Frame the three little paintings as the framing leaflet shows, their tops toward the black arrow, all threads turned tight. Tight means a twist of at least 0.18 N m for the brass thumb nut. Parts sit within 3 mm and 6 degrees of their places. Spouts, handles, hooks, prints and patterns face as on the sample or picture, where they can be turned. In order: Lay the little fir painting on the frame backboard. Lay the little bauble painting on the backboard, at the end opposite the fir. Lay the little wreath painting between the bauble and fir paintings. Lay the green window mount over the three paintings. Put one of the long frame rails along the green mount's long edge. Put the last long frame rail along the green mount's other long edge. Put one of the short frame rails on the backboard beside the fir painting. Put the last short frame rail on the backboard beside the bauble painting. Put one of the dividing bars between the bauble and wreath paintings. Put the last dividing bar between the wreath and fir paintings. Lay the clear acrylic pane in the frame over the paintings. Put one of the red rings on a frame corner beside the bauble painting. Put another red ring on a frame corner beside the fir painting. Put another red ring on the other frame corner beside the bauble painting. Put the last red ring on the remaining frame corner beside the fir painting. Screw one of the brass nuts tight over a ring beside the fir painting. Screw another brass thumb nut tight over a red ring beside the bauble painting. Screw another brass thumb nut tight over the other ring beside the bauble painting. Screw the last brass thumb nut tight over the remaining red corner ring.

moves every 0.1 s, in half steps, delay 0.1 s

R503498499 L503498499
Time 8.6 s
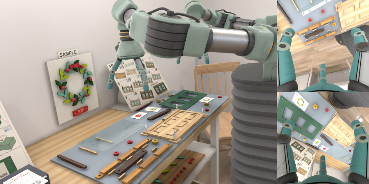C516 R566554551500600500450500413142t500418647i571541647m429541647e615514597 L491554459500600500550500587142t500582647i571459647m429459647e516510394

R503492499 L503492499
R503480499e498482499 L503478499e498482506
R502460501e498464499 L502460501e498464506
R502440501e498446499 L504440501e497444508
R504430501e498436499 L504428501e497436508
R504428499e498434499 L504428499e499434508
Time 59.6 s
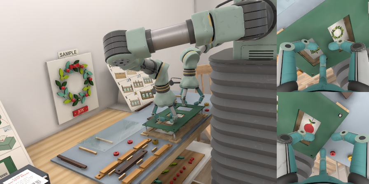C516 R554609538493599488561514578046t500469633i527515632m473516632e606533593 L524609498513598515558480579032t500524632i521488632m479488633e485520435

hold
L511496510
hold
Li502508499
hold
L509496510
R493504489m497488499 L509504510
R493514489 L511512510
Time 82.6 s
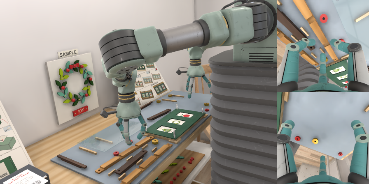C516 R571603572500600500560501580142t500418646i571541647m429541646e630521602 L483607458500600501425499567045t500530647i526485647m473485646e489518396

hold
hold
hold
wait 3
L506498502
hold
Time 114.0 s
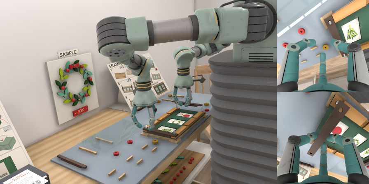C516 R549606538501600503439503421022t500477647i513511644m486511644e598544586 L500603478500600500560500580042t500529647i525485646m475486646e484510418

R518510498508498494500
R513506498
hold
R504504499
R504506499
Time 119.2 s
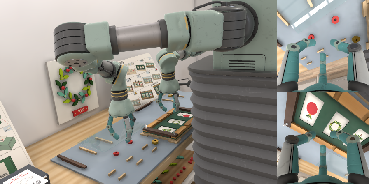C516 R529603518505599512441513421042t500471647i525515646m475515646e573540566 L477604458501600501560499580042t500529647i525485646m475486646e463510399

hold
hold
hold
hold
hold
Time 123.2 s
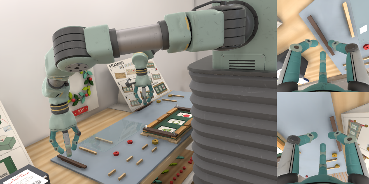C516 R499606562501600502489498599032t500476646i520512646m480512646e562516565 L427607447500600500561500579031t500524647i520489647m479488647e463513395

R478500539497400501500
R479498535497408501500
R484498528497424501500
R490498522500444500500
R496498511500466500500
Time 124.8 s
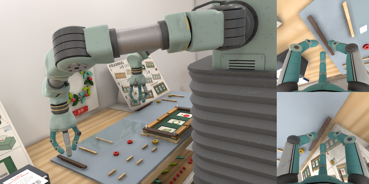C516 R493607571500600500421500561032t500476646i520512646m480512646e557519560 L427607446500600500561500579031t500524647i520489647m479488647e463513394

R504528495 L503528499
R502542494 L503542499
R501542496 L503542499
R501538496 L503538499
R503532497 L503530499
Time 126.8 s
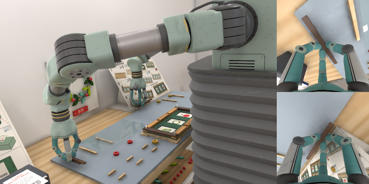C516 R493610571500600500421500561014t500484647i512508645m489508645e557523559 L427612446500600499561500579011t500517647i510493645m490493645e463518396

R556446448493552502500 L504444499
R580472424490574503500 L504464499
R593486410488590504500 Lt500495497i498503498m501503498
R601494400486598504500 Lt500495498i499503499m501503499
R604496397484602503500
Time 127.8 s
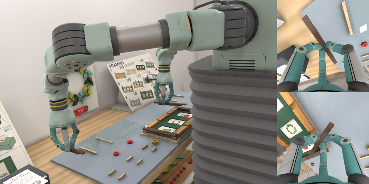C516 R525602537491599489520513597013t500484647i511508645m489508645e585514577 L427603446500600499561501579010t500517647i509493645m491493645e463512394

R578516423483576494500
R552530448487552495500
R531538473492530497500
R512532489
R506518496
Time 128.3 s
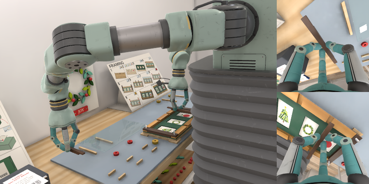C516 R537607525488598484558520579013t500484647i511508645m489508645e593523579 L427603446500600499561501579011t500517646i508493645m491493645e463512394

R503506499
hold
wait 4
R500498500
hold
hold
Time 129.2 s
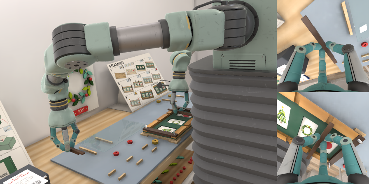C516 R537608525488598484559520578013t500484647i511508645m489508645e593525579 L427603446500600499561501579011t500517646i508493645m491493645e463512394

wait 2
R496504501496500499500
R489510500494500498500
R483516500493500495500
R483516500493500495500
R489514500
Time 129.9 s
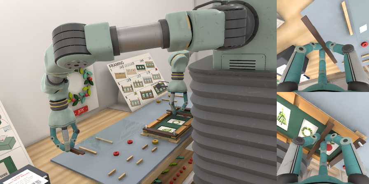C516 R536610525489598481559522578013t500484647i511508645m490508645e592526578 L427603446500600499561501579011t500517646i508493645m491493645e463512394

R496510501496500499500
R502506501
R506502502
R507502505
R507502505503500497500
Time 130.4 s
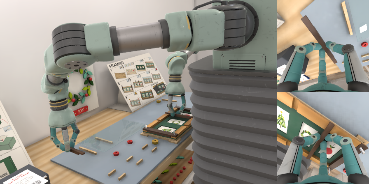C516 R534612525490597479560523577012t500484647i511508645m490508645e591528578 L427603446500600499561501579011t500517646i508493645m491493645e463512394

R504500501509500493500
R501500498515500488500
R499500496520500486500
R498500495520500486500
R499498496
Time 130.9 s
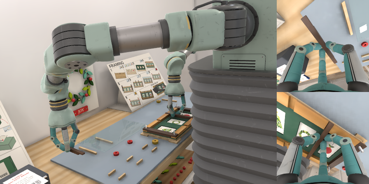C516 R534613525496599485561515578011t500483647i510507645m490507645e586527576 L427604446500600499561501579011t500517646i508493645m491493645e463512394

R501496498508500494500
hold
R503498499
hold
hold
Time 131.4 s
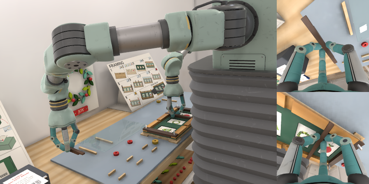C516 R534613525500600491561507579011t500483647i510507645m490508645e581525574 L427604446500600499561501579011t500517646i508493645m491493645e463512394

R503498499497500501500
R504498499497500503500 L506496502
L520496509503500499500
Rt500505498i499498499m501498499 L543496522
Rt500502500i500499500m500499500 L576496537503500497500
Rt500499500i501500500m499500500 L604496553506500496500
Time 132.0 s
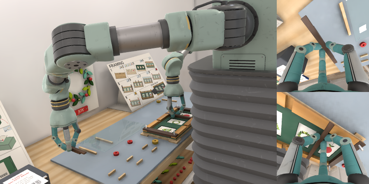C516 R534613525499600490561508579012t500483647i510508645m490508645e582526575 L429603447500600500561500579011t500517646i508493645m491493645e463512393

Rt500498500i502501500m498501500 L628498564506500496500i499504499m503503498
Rt500497499i503502500m497502500 L641498570506498494500
Rt500496499i504502500m496502500 L647498575506500494500
Ri507503501m494502501 L649496576508500494500i497504498m502504498
R503486499i509503502 L649496576508500494500
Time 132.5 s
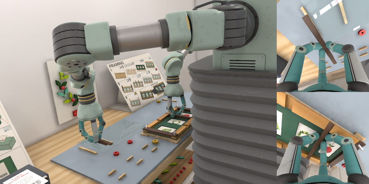C516 R534613525499599490561509579018t500480647i512509644m488509645e582526575 L453604460503600504560495580011t500517646i509493645m492492645e462511396

R502474501i510503503m496501501 L649496576508500494500
R505454504i510503503m497501501 L649498576506500494500
R518442510i505501502 L650498574506500494500
R549448530504500499500i499500500 L648498573506498494500e507522596
R585466553509500499500i497499500 L650498574508498494500
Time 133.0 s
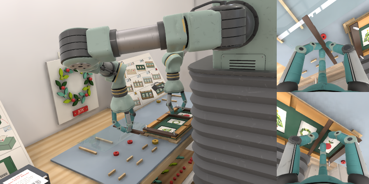C516 R535607526499600490561509579030t500478647i522512647m482511646e583522576 L483604475507599509560489579010t500517647i509493645m492493644e462515409

R613482571513500498500 L650498574508500494500
R620490576513500498500 L650500574508500494500m501503499
R603494564511500498500 L641510570506500494500
R577496546509500499500 L626518563506500494500
R542496525 L599524550506500496500
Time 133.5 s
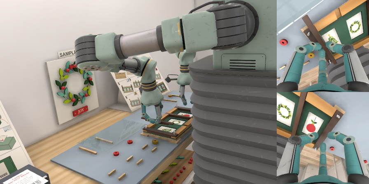C516 R554603538499600497561503579028t500478647i519511647m482511646e603516582 L512604491510599513559483579010t500517646i509493645m492493644e466521430

L571522533
R504498501503500499500 L540514518
R501498498 L519506507503500499500
hold
hold
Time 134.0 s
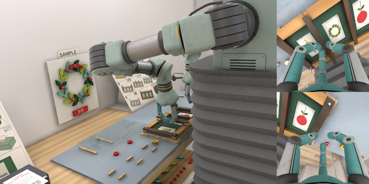C516 R559603542500600500561500579028t500478647i519511647m482511646e608515583 L527608498512598516559480578010t500517646i509493645m492493644e472528442

hold
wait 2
R499496496 L498498495
hold
hold
L499498496
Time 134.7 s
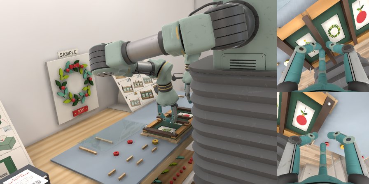C516 R559603542500600500561500579028t500478647i519511647m482511646e608515583 L527608498513598516559479578010t500517646i509493645m492493644e471529442

hold
Lm500504500
hold
L500502500
L496508505503498499500m503503498
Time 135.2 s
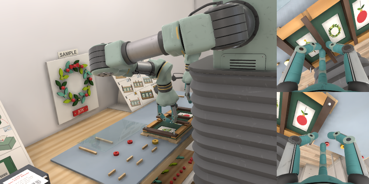C516 R559603542500600500561500579028t500478647i519511647m482511646e608515583 L527608498513598516559479578011t500517647i508493645m491493645e471529442

L495514509
L494516511504498499500
L497514509
L498510506
R501498496 L497506501
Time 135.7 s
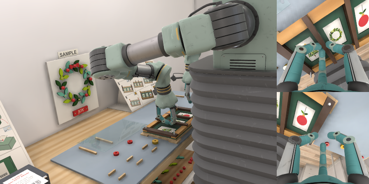C516 R559603542500600500561500579028t500478647i519511647m482511646e608515583 L526611500513597518558478578010t500517647i508493645m492493645e472531441

L498504495
hold
L497500490497500501500
L498500493494500504500
L501500498488500509500
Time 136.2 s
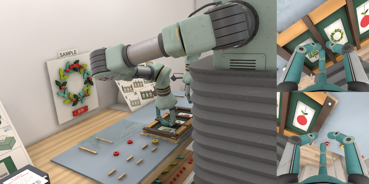C516 R559603542500600500561500579028t500478647i519511647m482511646e608515583 L525612500513598518558478578010t500517647i508493645m492493645e472532441

L504500501483500511500
L505500504480500514500i499502499m501503499
L505500504485500514500
L504498501490500509500
hold
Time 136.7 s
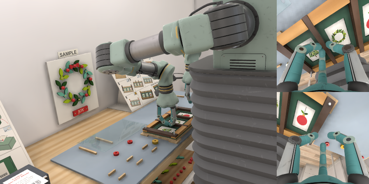C516 R559603542500600500561500579028t500478647i519511647m482511646e608515583 L525613500505600507559491580010t500517647i508493644m492493645e475529450

hold
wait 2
L501498496
hold
Li498503499
Lt500497499i501502500m498501500
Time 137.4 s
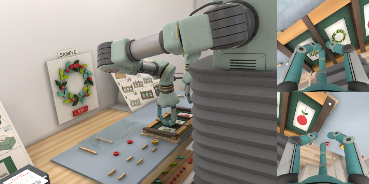C516 R559603542500600500561500579028t500478647i519511647m482511646e608515583 L525613500504600506560493580010t500517647i508493644m492493645e476528451

Lt500501499i507499501m493498501
Lt500504500i510497502m490496502
Lt500505500i511496502m490497502
L501498498
Lm495498501
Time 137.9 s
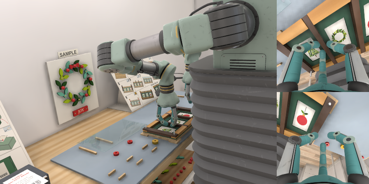C516 R559603542500600500561500579028t500478647i519511647m482511646e608515583 L526613500504600506560493580022t500521646i516491646m484490646e476528451

Li503498501
L501496498t500499500i503499501m496498501
L501480498
L501460496m497499501
L501444498i501500500m500500501
L501442496i499500500m502501500
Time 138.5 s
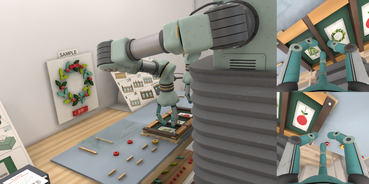C516 R559603542500600500561500579028t500478647i519511647m482511646e608515583 L526611500504600506560493580030t500522647i521488647m479488647e476527452

L501456498
hold
hold
hold
hold
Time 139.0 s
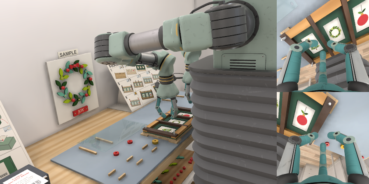C516 R559603542500600500561500579028t500478647i519511647m482511646e608515583 L526603500504600506560493580029t500522647i520489647m481489647e475521451

Lt500503501i502499500m498499500
Lt500518505i514492504m485491504
Lt500536505i533481504m467481504
Lt500550500i543475500m457475500
Lt500540496i538478496m462478496
Lt500524495
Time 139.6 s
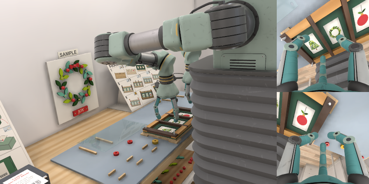C516 R559603542500600500561500579028t500478647i519511647m482511646e608515583 L526603500504600506560493580095t500556652i548472652m452473652e475521451

Lt500512496
hold
hold
Lt500501500
Lt500499500
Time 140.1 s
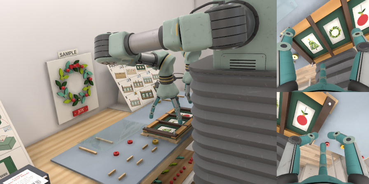C516 R559603542500600500561500579028t500478647i519511647m482511646e608515583 L526603500504600506560493580142t500583646i571459647m429459647e475521451

Rt500497501i502501500m497501501
Rt500483505i515508504m484508505
Rt500465505i533519504m467519505
Rt500450500i543525500m455526500
Rt500460496i538522496m462522496
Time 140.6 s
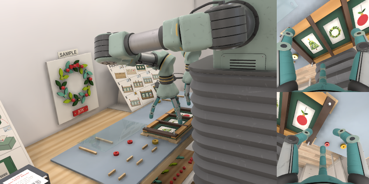C516 R559603542500600500561500579077t500453652i540523652m460523652e608515583 L526603500504600506560493580142t500582646i571459647m429459647e475521451

Rt500476495
Rt500488496
hold
hold
Rt500499500
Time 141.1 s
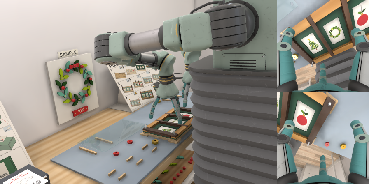C516 R559603542500600500561500579142t500417646i571540647m430541647e608515583 L526603500504600506560493580142t500582646i571459647m429459647e475521451

Rt500501500
R489498494t500512500i493496499m507496499 L490498492t500491500i493504499m507504499
R469500491497500501500t500513500i490494499m510494499 L471500486t500487500i490506499m510506499
R434504483497500503500t500512500i491495499 L437500474t500488500i491505499m509505499
R398506477494498504500t500508500i491495499m509495499 L402502459501500498500t500492500i491505499m509505499
R366510470494498506500t500506500i489494500m510494500 L372504449t500494500i490506500m510506500
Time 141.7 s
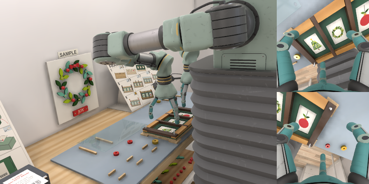C516 R556603541499600499561501579125t500430647i561535647m439535647e605515583 L522603499504600506560493580125t500570646i561465647m439465647e473521448

R347510465492498506500t500505500i489494500m511494500 L354506440t500495500i489506500m511506500
R339512465491498507500t500505500i489494500m511494500 L346506438t500495500i489506500m511506500
R335512463491500507500t500506500i489494500m511494500 L344506437t500494500i489506500m511506500
R337512464490500509500t500508500i489494500m511494500 L344506437503500499500t500492500i489506500m511506500
R337512464490500509500t500509500i489494496m511494497 L343506439t500492500i489506497m511506497
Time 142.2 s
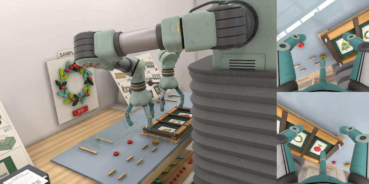C516 R526606535496600493560508580096t500439647i546526646m454527646e582520576 L494605488505600506560492580096t500561647i546473646m454473646e464517426

R341512465492498510500t500509500i490494492m510494493 L342504438t500491500i490506493m510506493
R346512467493498508500t500509500i489493487m511493488 L342504438t500491500i489507488m511507488
R368510473494498506500t500509499i496497494m509495489 L345504439t500491500i491505489m509505489
R397506479494500506500t500512493i496498494m503498494 L355504443500500500500t500488493i497502494m503502494
R435502486t500512490i497499497m502499497 L376504450t500488490i498501497m502501497
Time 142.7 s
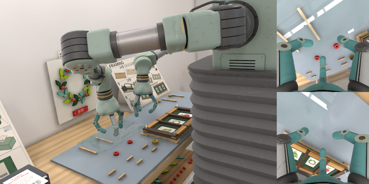C516 R493609528492599487559515580060t500453647i529517635m471517635e560526561 L461607476506600508559490580060t500547647i529483635m471483635e462516408

R468500493t500512488 L405500462t500488487
R490498499t500509496i495497497m506496497 L439498474t500490496i494504497m506503497
Rt500498501i500499500m500499500 L470498488t500501501i499500500m501500500
Rt500499499m499500500 Lt500501499i501500500
Rt500502498i497498499m503499499 Lt500498497i498501499m502501499
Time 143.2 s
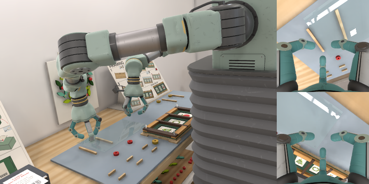C516 R485610526490598485559518579044t500468636i525515632m475514632e554528555 L442607468506600508559490580043t500531636i524486632m476485632e462517405

Rt500509496i490494495m510495495 Lt500492496i491505495m509506495
Rt500502498i501501501m499501501 Lt500499498i501499500m498500500
Ri504503502 Li504498502m496498502
hold
R506498502 L506494502
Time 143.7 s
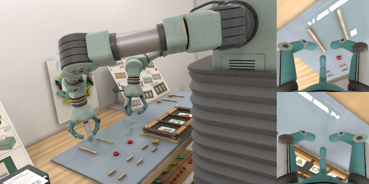C516 R484610526490598486559518579040t500471633i524514632m476514632e554528555 L442608468506600508559490580041t500530633i524486631m476486631e462517405

L508494503
R506498502
hold
hold
R504512499 L502512501502498501500
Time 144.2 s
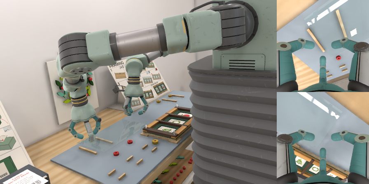C516 R485610526490598486559518579045t500469633i526515633m474515633e555528556 L442607469506600508559490580046t500531633i527485632m474485633e462517405

R506528500 L503526499
R506538500501498503500 L503536499
R504536501 L504534499501498503500
R504528501 L504528501
R504524501 L504524499
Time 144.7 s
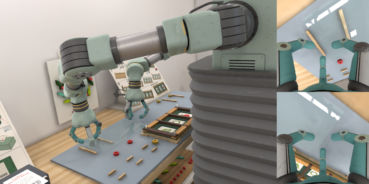C516 R485616527489598486558518580045t500469633i526515633m474515633e555531555 L442613469506599509558490580046t500531633i527485632m474485633e462520405

R504520499 L503520499
R503518499 L503518499
R501512496 L504512501
R499506496 L507504505
R498500493 L510500508
